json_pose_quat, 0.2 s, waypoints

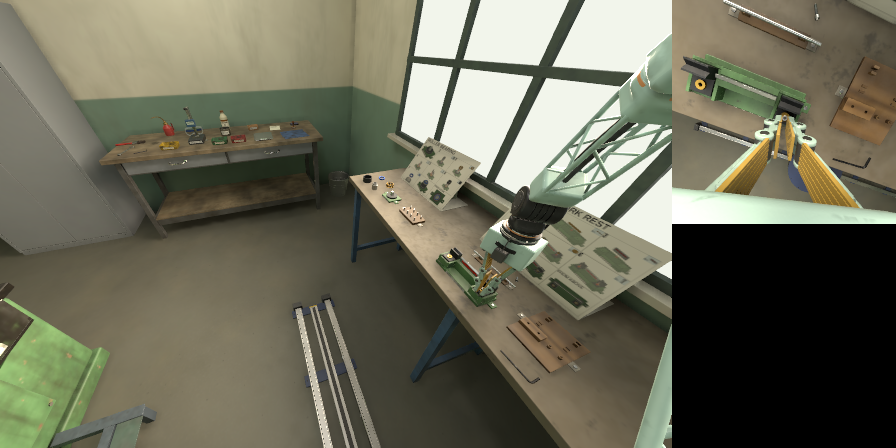R 704 41 77, 0 -1 -100, -48 -88 1, 8. Base. Camera 55 253 728, 68 38 -63, 49 -87 0
{"arm": {"position": [0.704, 0.041, 0.077], "rotation": [0.004, 0.969, -0.246, -0.001], "gripper": 0.008}, "base": [0.000, 0.000, 0.000]}

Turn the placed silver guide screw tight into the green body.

{"arm": {"position": [0.707, 0.044, 0.078], "rotation": [-0.002, 0.912, -0.411, -0.002], "gripper": 0.000}}
